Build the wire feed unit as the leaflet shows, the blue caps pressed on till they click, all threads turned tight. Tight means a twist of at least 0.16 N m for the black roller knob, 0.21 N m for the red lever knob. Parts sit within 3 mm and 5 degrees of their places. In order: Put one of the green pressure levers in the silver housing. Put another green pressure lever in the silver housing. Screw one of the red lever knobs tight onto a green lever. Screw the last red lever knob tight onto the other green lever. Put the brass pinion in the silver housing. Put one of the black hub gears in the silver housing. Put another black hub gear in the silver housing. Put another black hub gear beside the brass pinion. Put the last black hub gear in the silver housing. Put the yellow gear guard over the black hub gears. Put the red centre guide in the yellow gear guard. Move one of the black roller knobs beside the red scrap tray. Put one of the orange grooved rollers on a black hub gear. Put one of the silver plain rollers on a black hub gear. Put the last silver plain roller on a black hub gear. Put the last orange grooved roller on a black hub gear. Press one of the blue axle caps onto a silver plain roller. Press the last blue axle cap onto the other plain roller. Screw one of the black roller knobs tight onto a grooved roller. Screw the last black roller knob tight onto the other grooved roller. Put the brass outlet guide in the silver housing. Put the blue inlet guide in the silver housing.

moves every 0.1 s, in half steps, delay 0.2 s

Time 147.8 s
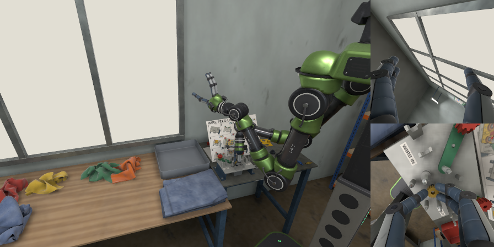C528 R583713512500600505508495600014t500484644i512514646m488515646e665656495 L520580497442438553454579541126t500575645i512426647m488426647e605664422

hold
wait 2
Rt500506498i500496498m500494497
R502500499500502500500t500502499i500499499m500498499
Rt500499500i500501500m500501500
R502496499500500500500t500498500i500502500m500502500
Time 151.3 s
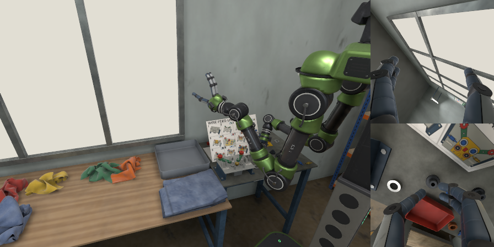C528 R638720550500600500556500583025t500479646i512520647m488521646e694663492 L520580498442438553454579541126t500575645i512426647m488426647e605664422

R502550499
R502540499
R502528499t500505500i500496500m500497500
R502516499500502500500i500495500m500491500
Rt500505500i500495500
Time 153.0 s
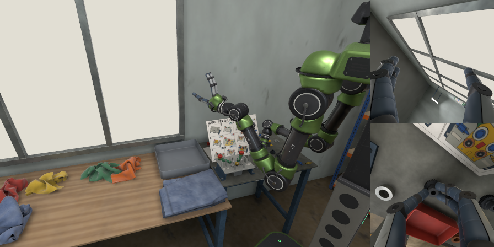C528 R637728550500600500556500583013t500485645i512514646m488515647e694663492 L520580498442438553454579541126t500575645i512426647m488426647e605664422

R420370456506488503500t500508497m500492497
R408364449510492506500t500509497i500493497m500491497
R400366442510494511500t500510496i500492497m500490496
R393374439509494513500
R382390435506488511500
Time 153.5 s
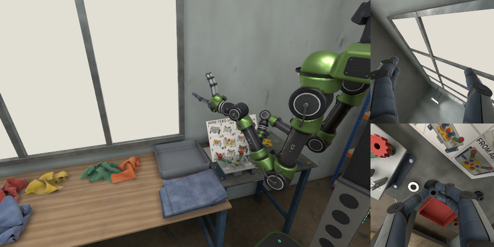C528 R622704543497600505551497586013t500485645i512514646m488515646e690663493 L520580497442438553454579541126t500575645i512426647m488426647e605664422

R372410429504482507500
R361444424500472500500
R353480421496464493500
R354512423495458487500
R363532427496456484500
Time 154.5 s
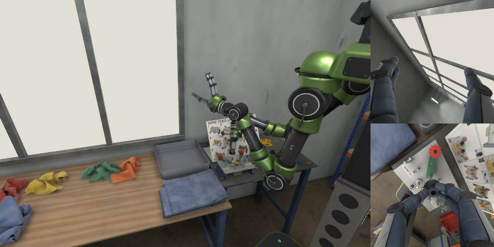C528 R574696520501600504517496598012t500485645i512514646m488515646e656650500 L520581497441438553454579541126t500575645i512426647m488426647e605664422

R502512499501498502500
hold
hold
hold
hold
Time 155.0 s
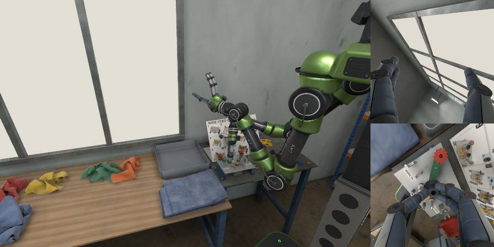C528 R573699519500600505516495599012t500485645i512514646m488515646e655650500 L520581497442438553454579541126t500575645i512426647m488426647e605664422

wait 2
R503498501497500499500
R503500501
R503504501
R503508501t500509497m500490496
R503510501
R503510501
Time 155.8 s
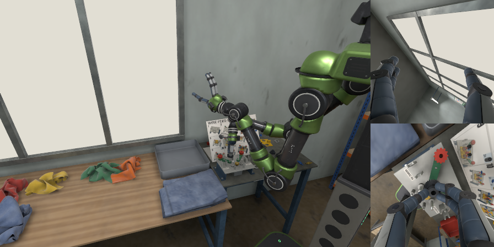C528 R573700519501600503516496599012t500485645i512514646m488515646e655650500 L520581497442438553454579541126t500575645i512426647m488426647e605664422

R502510499
R504510498
R504510498
R502508499
hold
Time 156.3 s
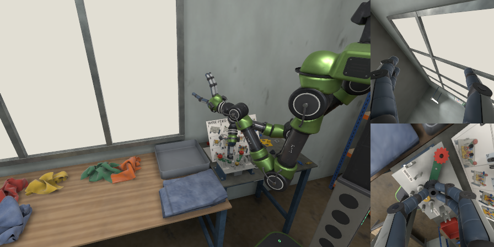C528 R573703519501600504516496599012t500485645i512514646m488515646e655650500 L520580497442438553454579541126t500575645i512426647m488426647e605664422

hold
R502500499
hold
R504500498
R505500497
R506500499
hold
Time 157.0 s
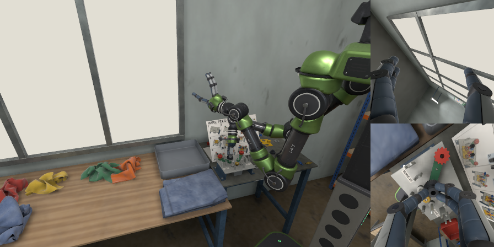C528 R573703519501600504516496599012t500485645i512514646m488514646e655650500 L520580497442438553454579541126t500575645i512426647m488426647e605664422

R504502503
R501504502
R503508501
R502512499
R502516499
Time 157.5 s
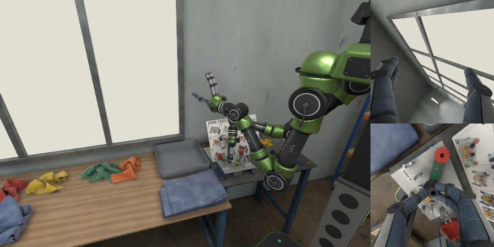C528 R573703519501600504516496599012t500485645i512514646m488514646e655650500 L520580497442438553454579541126t500575645i512426647m488426647e605664422

R502518499
R502520499
R503498501
Rt500511496m500492498
hold
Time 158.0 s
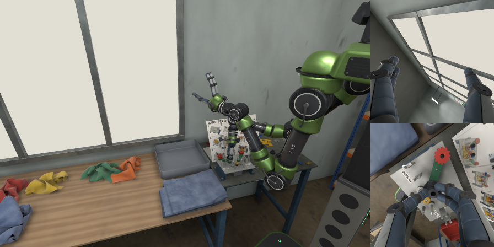C528 R573704519500600504516496599013t500485645i512513646m488515646e655649500 L520580497442438553454579541126t500575645i512426647m488426647e605664422

hold
hold
hold
hold
hold
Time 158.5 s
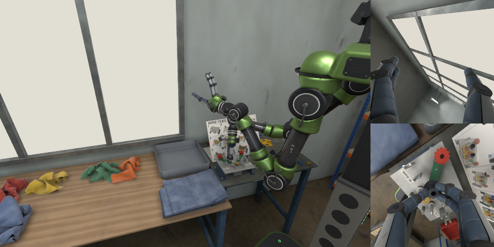C528 R573704519501600504516496599012t500485645i512514646m488515646e655650500 L520581497442438553454579541126t500575645i512426647m488426647e605664422

R502500499
Rt500509497m500490497
R503500496
hold
R505500497
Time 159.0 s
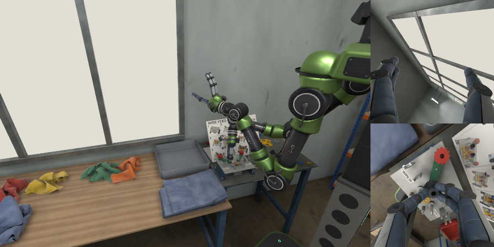C528 R573704519501600504516496599012t500485645i512514646m488515647e655650500 L520580497442438553454579541126t500575645i512426647m488426647e605664422

R506500499
hold
R504500503
R502500504
R499500503
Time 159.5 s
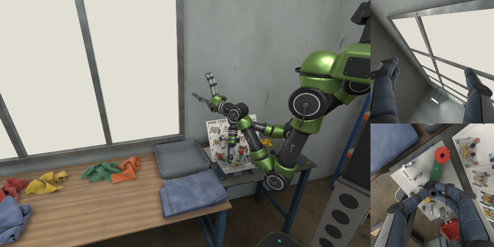C528 R573704519501600504516496599012t500485645i512514646m488515647e655650500 L520580497442438553454579541126t500575645i512426647m488426647e605664422

R498500501
R498498496
hold
R503496494
R504498498
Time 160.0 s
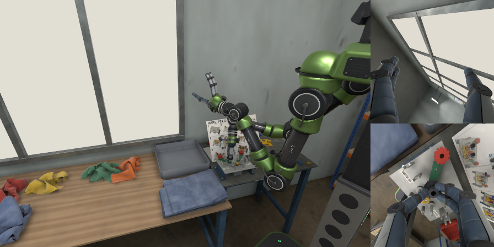C528 R573704519501600503516496599012t500485645i512514646m488515647e655650500 L520581498442438553454579541126t500575645i512426647m488426647e605664422

hold
hold
hold
hold
R502500499
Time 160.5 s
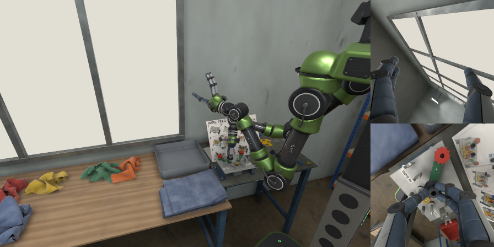C528 R573704519501600504516496599012t500485645i512514646m488515647e655650500 L520580497442438553454579541126t500575645i512426647m488426647e605664422

R502502499
R502506499i500492497m500489496
R504510498
R504512498
R504514498
R502514499
R502514499
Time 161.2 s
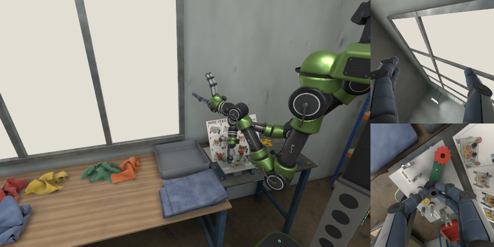C528 R573706519501600504516496599012t500485645i512514646m488515647e655650500 L520580497442438553454579541126t500575645i512426647m488426647e605664422

R502512499
R502512499
R502512499
R502510499
hold
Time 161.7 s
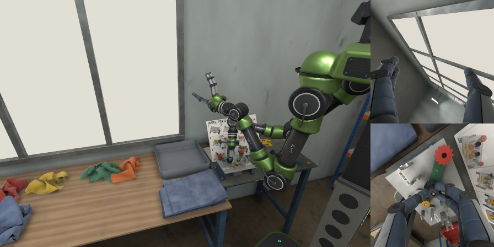C528 R573709519501600504516496599012t500485645i512514646m488515647e655650500 L520580497442438553454579541126t500575645i512426647m488426647e605664422

hold
hold
R502500499500502500500t500506498i500494498m500491497
Rt500502499i500498499m500497499
Rt500499500i500501500m500501500
R502494499t500498500i500502500m500502500
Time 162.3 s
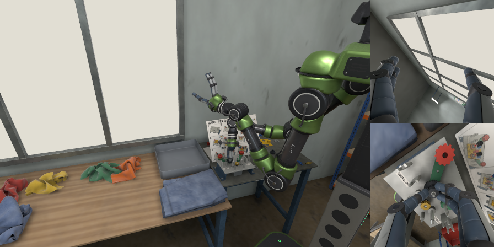C528 R573711519501600504516496599013t500485645i512514646m488515647e655650500 L520580497442438553454579541126t500575645i512426647m488426647e605664422

R502472499500498500500t500497500i500504500m500504500
R507448501501498502500t500496500i500505500m500504500
R529422512503494505500t500496500m500504499
R556410525507490512500t500497500i500503500
R588422539513490525500t500498500
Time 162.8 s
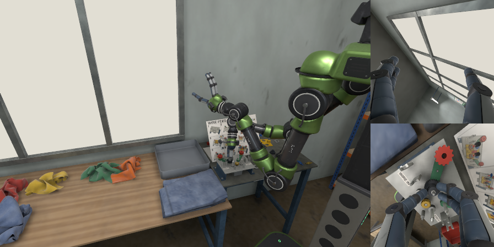C528 R573706519500600504516496599022t500481645i512519646m488519647e656650500 L520580497442438553454579541126t500575645i512426647m488426647e605664422

R618442549523488535500
R643462558537482544500
R658472564551470546500
R667476568562454537500m500499500
R666478571574442525500
